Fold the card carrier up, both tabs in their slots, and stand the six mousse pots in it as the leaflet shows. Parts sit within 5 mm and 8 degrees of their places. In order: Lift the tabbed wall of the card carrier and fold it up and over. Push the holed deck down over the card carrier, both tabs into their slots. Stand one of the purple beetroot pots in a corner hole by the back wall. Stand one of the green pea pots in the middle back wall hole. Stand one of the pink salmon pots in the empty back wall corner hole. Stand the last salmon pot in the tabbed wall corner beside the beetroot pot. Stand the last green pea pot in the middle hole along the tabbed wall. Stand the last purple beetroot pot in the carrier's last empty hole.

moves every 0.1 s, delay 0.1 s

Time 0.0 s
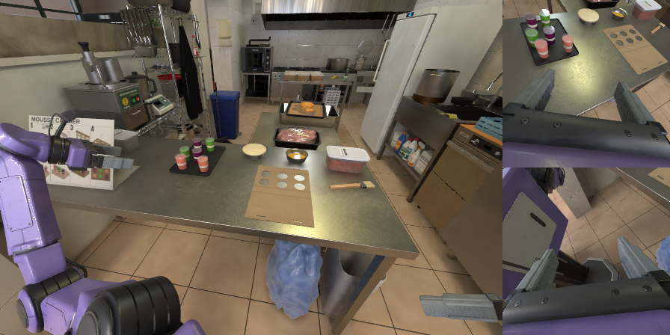C534 R560580269418551525543526587094e616560173 L405575377559552562573500431094e398611295 E545534

hold
R500497500 L500497500
R500490500e500491500 L500490500e500491500
R500481500e500482500 L500481500e500481500
R500472500e500473500 L500472500e500473500
R500469500e500470500 L500469499e500469501
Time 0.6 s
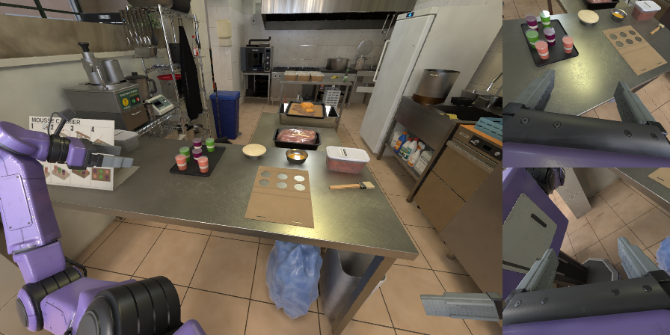C534 R560579269418551525543526587094e616559173 L405574377559552562573500431094e398611296 E545534

R500470500e500470500 L500469499e500470500
R500475500e500473500 L500475500e501474499
Re500482499 L500485500
hold
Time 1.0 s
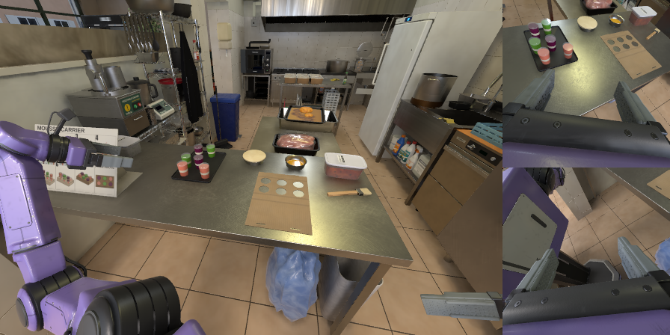C534 R560579270418551525543526587094e616559173 L405574377559552562573500431094e398611296 E545534

hold
hold
B500500502
B500500507
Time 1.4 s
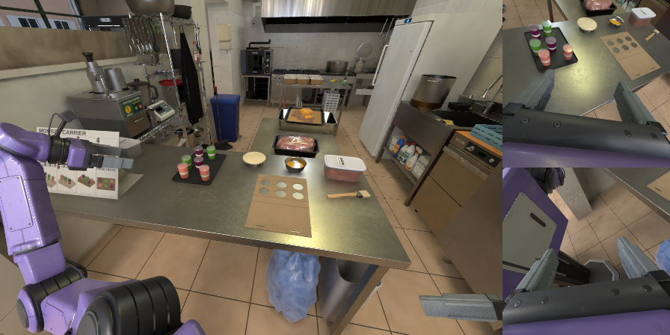C534 R560580270418551525543526587094e616559173 L405575377559552562573500431094e398611295 E545534

B500500516
R500499500 B500500525
L499500500 B500500535
L498500500 B500500543
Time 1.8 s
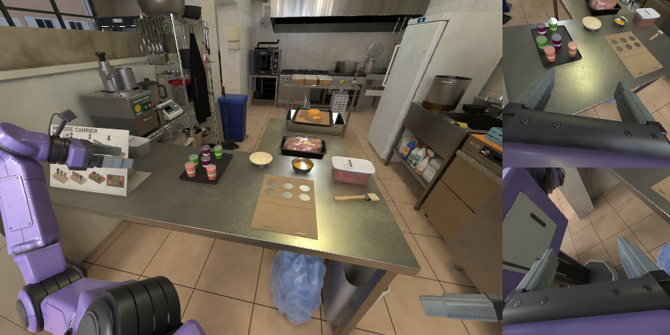C534 R560580270418551525543526587094e615559171 L405575377559552562573500431094e399611297 E545534

B500500552
R499500500 B500500559
L499499499 B500500566
B500500572
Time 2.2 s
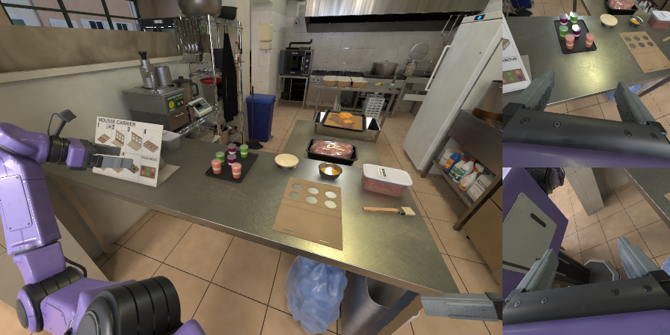C534 R560580270418551525543526587094e615559170 L404575377559552562573500431094e400611298 E545534

L499500499 B500500578
L499500499 B500500582
B500500585
B500500588
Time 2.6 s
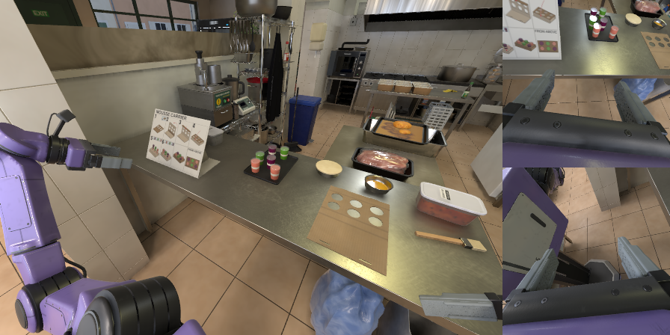C534 R560580270418551525543526587094e615559169 L404575377559552562573500431094e400611298 E545534

R500500500 B500500590
B500500591
B500500590
B500500589
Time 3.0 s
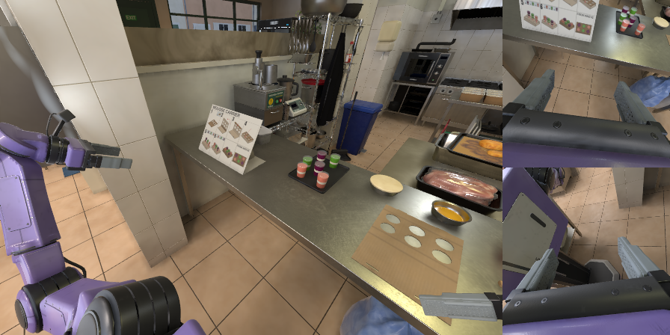C534 R560580270418551525543526587094e615559169 L404575376559552562573500431094e401611298 E545534

B500500586
B500500583
B500500578
B500500573
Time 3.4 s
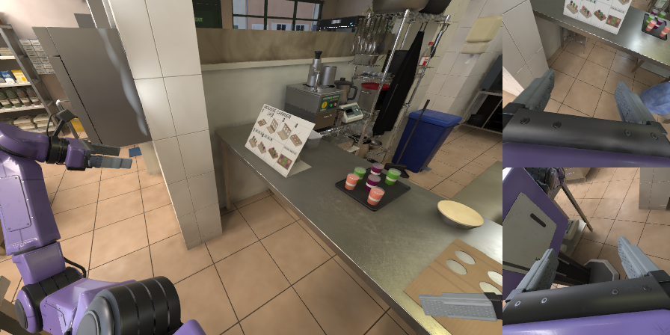C534 R560580270418551525543526587094e615559169 L404575376559552562573500431094e400611298 E545534

B500500567
B500500561
L501500500 B500500553
B500500545
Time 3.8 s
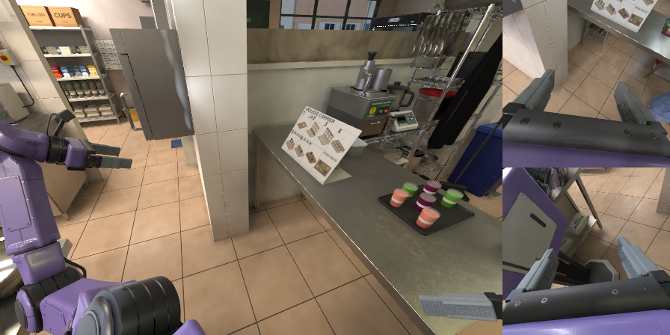C534 R560580270418551525543526587094e615559171 L404575376559552562573500431094e400611297 E545534

B500500536
L501499500 B500500527
L502499500 B500500518
R501500499
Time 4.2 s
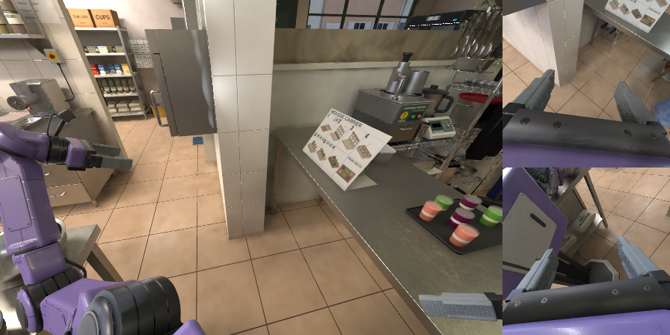C534 R560580270418551525543526587094e616559172 L404575377559552562573500431094e399611296 E545534

L502500501 B504500499
B513500487
B526499475
R504501502 L505500504 B538499463
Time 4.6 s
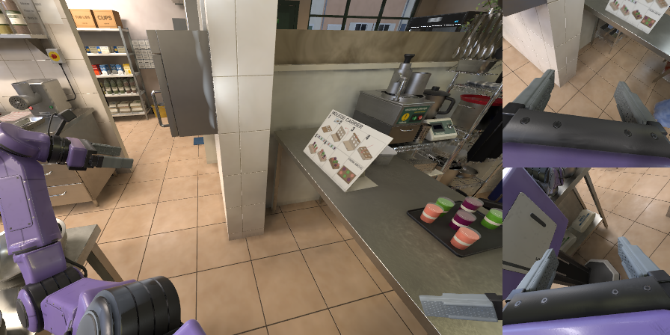C533 R560580270418552525543525587094e617559174 L405575377559551562573500431094e398611295 E545534

B548498454
B557497446
B564496438
L502499500 B569496435
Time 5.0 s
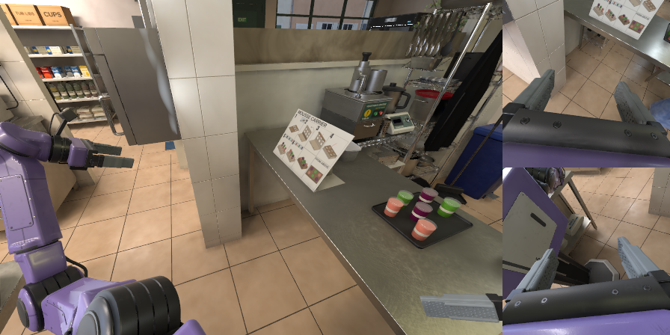C534 R560580269418551525543526587094e615559173 L405575377559552562573500431094e395611291 E545534

B572496434
R502500500 B573496432
B571496432
B567496435
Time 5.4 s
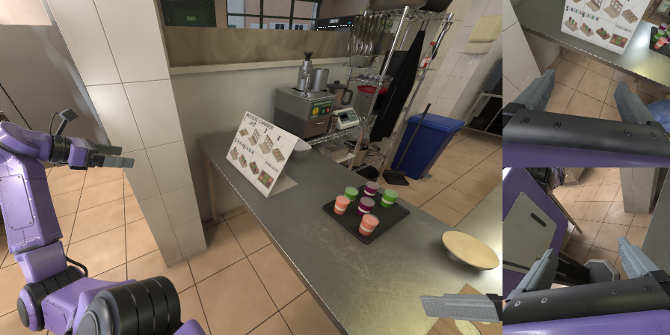C534 R560580269418551525543526587094e615559172 L405575377559552562573500431094e394611291 E545534

L500499497 B561496442
B554497450
B544498459
B534499470
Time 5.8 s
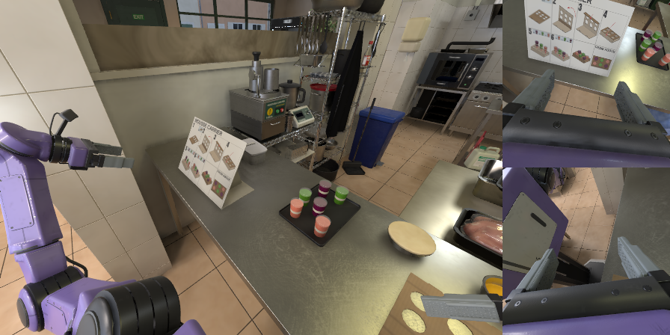C534 R560580269418551525543526587094e614559172 L405575377559552562573500431094e395611292 E545534

L496499497 B522499480
R497499498
hold
hold
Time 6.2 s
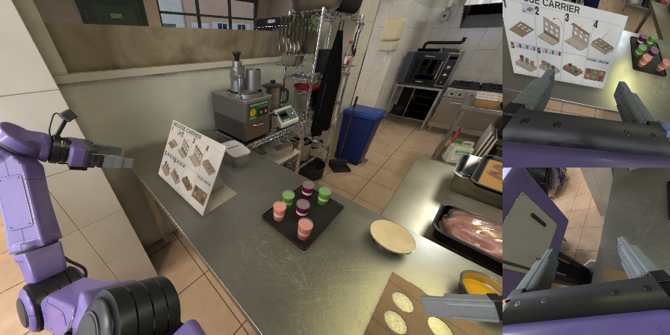C534 R560580269418551525543526587094e615559172 L405575377558552562573500431094e398611295 E545534

L497500498
hold
hold
L501500500
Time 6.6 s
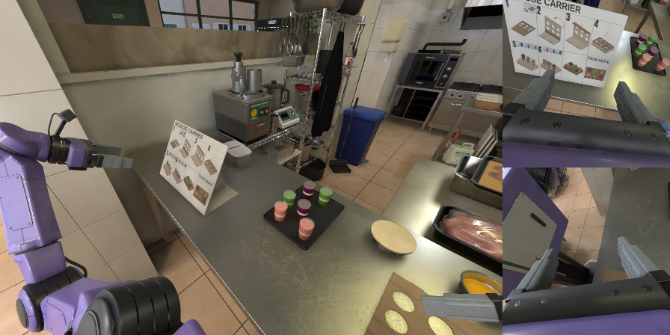C534 R560580269418551525543526587094e616559173 L405575377559552562573500431094e398611295 E545534

hold
hold
hold
hold
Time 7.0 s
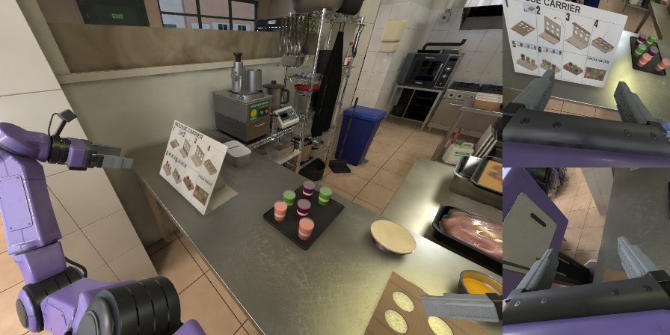C534 R560580269418551525543526587094e616559173 L405575377559552562573500431094e399611296 E545534

E498501
E483505
E455514
E419525
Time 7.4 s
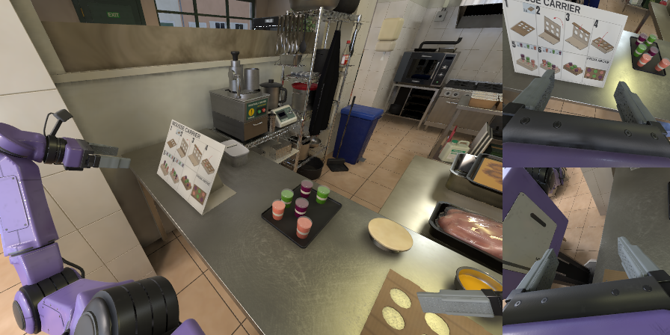C534 R559580271417551523540526588094e618559176 L401575374557552564575500433094e397611293 E543534

E386536
E364543
E357545
E366542
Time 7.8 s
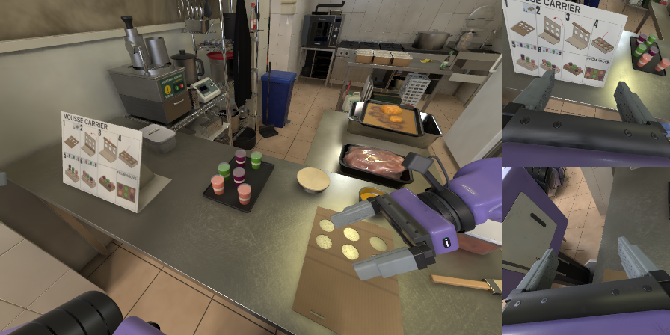C542 R535577293415551486499526597094e628556232 L348572319524552582596500471094e379608243 E518542

E389535
E425524
hold
hold
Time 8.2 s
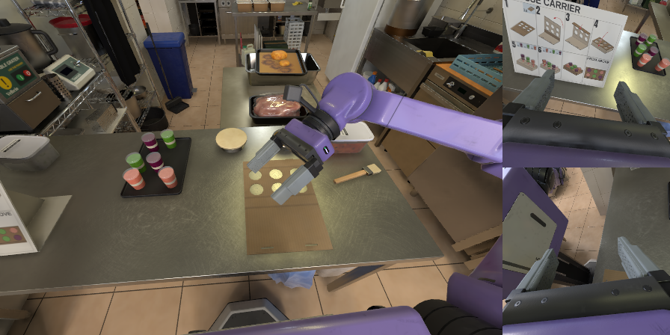C550 R504574303430551451458526587094e615553288 L324569247487552584599500515094e384605192 E492550

hold
hold
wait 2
R500500503499502497476 L502499504499501502460
R499500507497505494500 L505498509498503504460
